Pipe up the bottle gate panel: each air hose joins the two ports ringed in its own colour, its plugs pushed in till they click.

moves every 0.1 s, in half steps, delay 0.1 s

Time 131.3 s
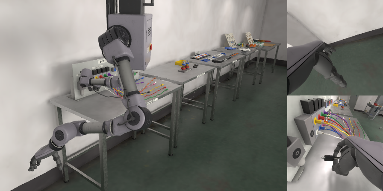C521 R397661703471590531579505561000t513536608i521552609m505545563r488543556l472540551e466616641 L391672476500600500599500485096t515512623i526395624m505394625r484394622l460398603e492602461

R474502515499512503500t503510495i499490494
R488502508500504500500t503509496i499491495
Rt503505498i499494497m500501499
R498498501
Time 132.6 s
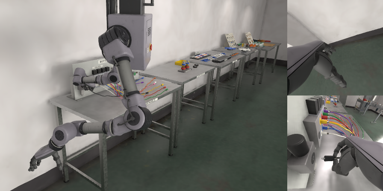C521 R388663711473590534586507550000t513536608i521552610m505546562r488543556l472540551e452611644 L391672476500600500599500485096t515512623i526395624m505394625r484394622l460398603e492602461

R481500518
R485498513
R488496508
R492496503
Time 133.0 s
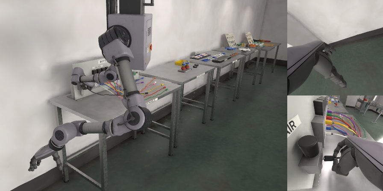C521 R385663714473590534586507550000t513536608i521552610m505546562r488543556l472540551e446608645 L391672476500600500599500485096t515512623i526395624m505394625r484394622l460398603e492602461

R493490500t503507497i499493496
R492484496t503508496i499491495
R494482495t504510495i499490494
R492484496t504511495i499489494
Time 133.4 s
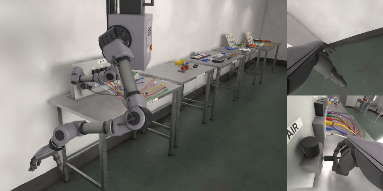C521 R384661713473590534586507550000t513536608i521552610m505546562r488543556l472540551e446608645 L391672476500600500599500485096t515512623i526395624m505394625r484394622l460398603e492602461

R491484494t504512494i499488492
R489484495
R491488497t504512494
Ri499487491
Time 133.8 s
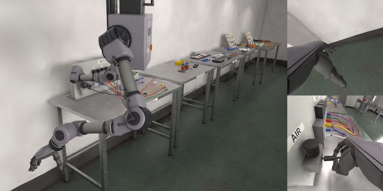C521 R384659712474590534586507550000t513537608i521553611m505546562r488543556l472540551e446608645 L391672476500600500599500485096t515512623i526395624m505394625r484394622l460398603e492602461

hold
hold
R487496502
R482496505
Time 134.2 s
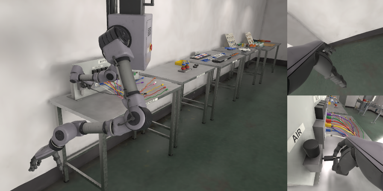C521 R384659712474590534586506550000t513537608i521553611m505546562r488543556l472540551e446608645 L391672476500600500599500485096t515512623i526395624m505394625r484394622l460398603e492602461

R480494506
R478494507
R475492510
R471490510
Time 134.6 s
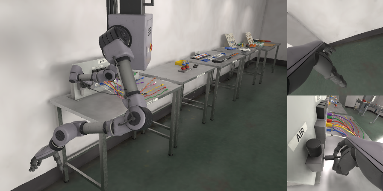C521 R383659713474591534587506550000t513539607i522555611m505546562r488543556l472540551e443607645 L392672476500600500599500485096t515512623i526395624m505394625r484394622l460398603e492602461

R469486514
R469488514
R470486513
R472486512
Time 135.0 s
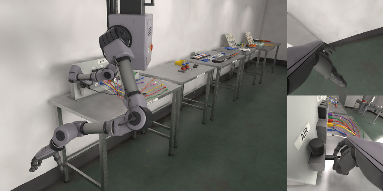C521 R381659713475591534587506549000t513540606i522556611m505546562r488543556l472540551e441606645 L392672475500600500599500485096t515512623i526395624m505394625r484394622l460398603e492602461

R483490507
R494494502
R503498498
R510502493
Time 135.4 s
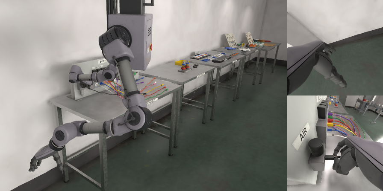C521 R382659713473590534586507550000t513540607i522555611m505546562r488543556l472540551e443607645 L391672476500600500599500485096t515512623i526395624m505394625r484394622l460398603e492602461

R510502493
hold
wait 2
Lm500507500r500502500
Lm500533494r502520501l502508504
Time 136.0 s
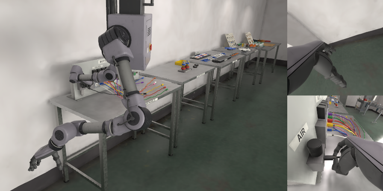C521 R382659713473590534586507550000t514538608i521554611m505546562r488543556l472540551e445608645 L391672476500600500599500485096t515512623i526395624m505394625r484394622l460398603e492602461

Lm500555473r504552487l508536505
Li500501500m500550457r505562457l512560485
Lm500527461r503541447l510553457
Lm500508478r500514461l505526455
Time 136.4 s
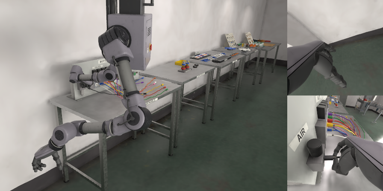C521 R382659713473590534586507550000t514538608i521554611m505546562r488543556l472540551e445608645 L391672476500600500599500485075t515512623i526395625m505448600r488447607l469437607e492602461

Lm500502493l500505474
Lm500501495r500500495l500499491
Ll500499496
Rm500499501 L502500499500498500500t500498500i499506501m500500497
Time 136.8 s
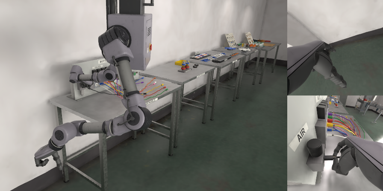C521 R382659713473590534586507550000t514538608i521554611m505546562r488543556l472540551e445608645 L391672476500600500599500485071t515512623i526396624m505456577r489461568l473463562e492602461

R505504494t502506497i499492493m500499503r500499502l500499502 L494498502503490501500t500495501i499509501
R504504495t502497500i501502497m500498507r500497506l500499504 L486494507507480500500t500492501i499511501
R504502495t501491502i501510498m500501508r500498506l500499506 L476490514512470499500t500491501i499511499
R504498495t501490502i501511499m500499508r500499506l500500506 L469486519513460498500t500490501i499511494
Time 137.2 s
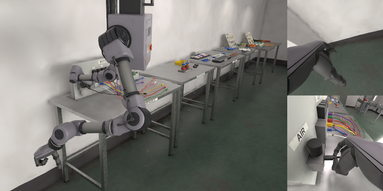C521 R382659713473590534586507550000t514537607i522555611m505544565r488542558l473539553e445608645 L389671477500600502600501492061t515507624i525405626m505456574r489460566l473462560e492603463

R502490496t500493500i501509500r500499505l500499504 L461484522514454500500t500490496i499510489
R504480495i500503500m500499503l500499503 L458480524517452503500t500489491i499509486
R508476490r500500502 L463478523517452503500t500489487i499509490
R511474488 L464478522517452503500t500490487i499509495
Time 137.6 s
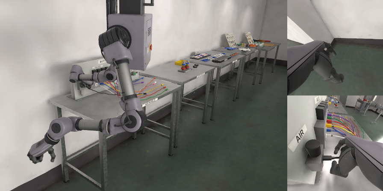C521 R383657712473590534586507550011t515528608i523566609m505543573r489540565l473538559e446608645 L381668482496599514597500525040t515493621i524420615m505456574r489460566l473462560e487610474

R515470483 L463476520516452506500t500490492i499510499
R520466476501498502500 L465474519516454506500t500490497i499505500
R530470465499496503500 L471476518516460506500t500492499i499505500
R539474454498496504500 L476478514513466505500t500496500i500504500
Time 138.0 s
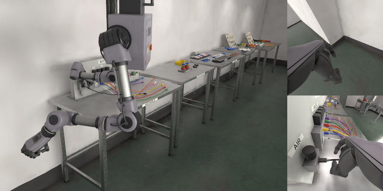C521 R386650708472590534586507551011t515528608i523565609m505543574r489540566l473538560e451611644 L373662487486596523582498557021t515480609i523431610m505456574r489460566l473462560e482616485

R548480443496494505500 L481484511508474504500t500498500
R555486438496492508500 L487490506505482504500t500499500i500502500
R564488434494492509500 L495494503504490502500t500498500
R571488430494492509500 Lt500497500
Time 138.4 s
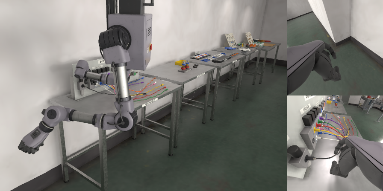C521 R396645696467589531583512555011t515528608i523565609m505543574r489540566l473538560e466617639 L368659489477594527569496573015t516475609i523435610m505456574r489460566l473462560e478618492

R577486428492492510500 Lt500499499i500503499
R580482433491492511500 Lt500494498i499507497m500500497r500500498l500500498
R585476437492494513500 Lt500498500i500499500m500500499r500499500l500500499
R581472442493496512500 L500500500i500497501m500500501
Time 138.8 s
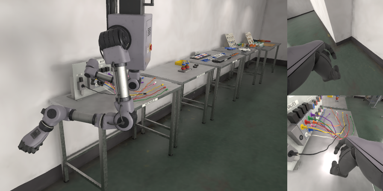C521 R412642681458588523578522559011t515528608i523565609m505543574r489540566l473538560e486620631 L368658489477593527568495573010t516472608i522438609m505456574r489460566l473462559e478618493

R571472451492498510500 Lr500500501l500500501
R557474463493498507500 Lm500500501
R542480476495500506500
R528486484
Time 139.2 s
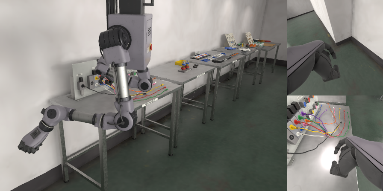C521 R428636670451585518574531559011t515528608i523565609m505543574r489540566l473538560e504618623 L368658489477593527568495573010t516471608i522436610m505456574r489460566l473462559e478618493

R512494492498500501500
R503498498
hold
hold
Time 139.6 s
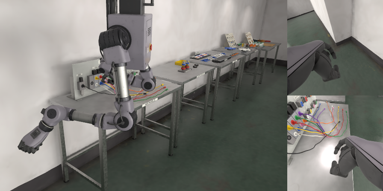C521 R432634668449584517574533559011t515528608i523565609m505543574r489540566l473538560e508616621 L368658489477593527568495573010t516471609i522435610m505456574r489460566l473462560e478618493

B499499500
B497497499
B492492498
B486486496
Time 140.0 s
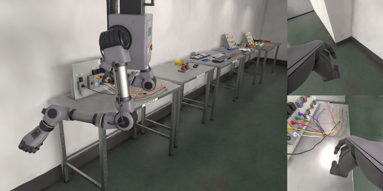C521 R433634669449584517574533558011t515528608i523565609m505543574r489540566l473538560e509616622 L369658490477593527568495573010t516471609i522435610m505456574r489460566l473462560e479618493

B480480494
B475474493
B470470492
B465465490
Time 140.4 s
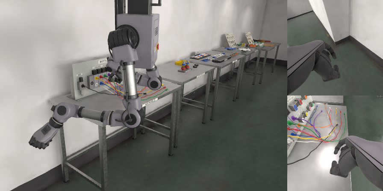C521 R445634677450584518575533557011t515528608i523565609m505543574r489540566l473538560e519616628 L378658500478593528569495572010t516471609i522435610m505456574r489460566l473462560e486618500

B460461489
B458458488
B454454487
B452452486
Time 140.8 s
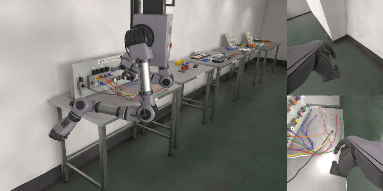C521 R469634693450584520577533554011t515528608i523565609m505543574r489540566l473538560e540616641 L396658518478593528572495570010t516471609i522435610m505456574r489460566l473462560e503618513

B451451486
B450451486
B450451486
B450451486
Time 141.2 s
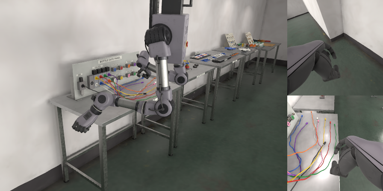C521 R499634711451584522579533551011t515528608i523565609m505543574r489540566l473538560e568616656 L419658539480593529575495567010t516471609i522435610m505456574r489460566l473462560e526618530

B451452486
B453454487
B456455488
B459459489
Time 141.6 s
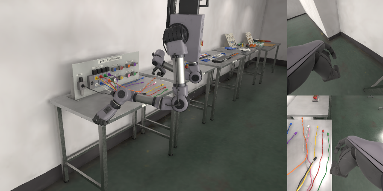C521 R530634727452584524581533548011t515528608i523565609m505543574r489540566l473538560e596616669 L442658559481593530577495563010t516471609i522435610m505456574r489460566l473462560e549618545

B463463489
B468468490
B472472492
B477477494
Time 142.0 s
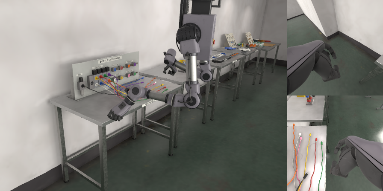C521 R553634739453584525583533545011t515528608i523565609m505543574r489540566l473538560e618616679 L460658573482593531579495561010t516471609i522435610m505456574r489460566l473462560e567618557

B482482495
B488488496
B494494498
B499496497
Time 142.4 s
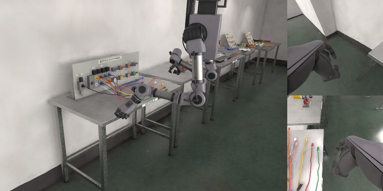C521 R563634743453584526583533544011t515528608i523565609m505543574r489540566l473538560e629616684 L468658579482593531580495560010t516471609i522435610m505456574r489460566l473462560e576618562

B504493491
B507485482
B510477473
B512469464
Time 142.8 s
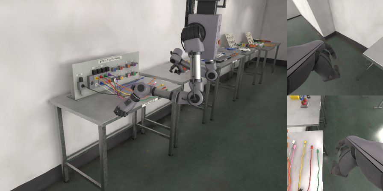C521 R567634749454584527585533541011t515528608i523565609m505543574r489540566l473538560e631616686 L466658588483593531582496557010t516471609i522435610m505456574r489460566l473462560e575618566

B515463456
B517457447
B519451441
B521446436
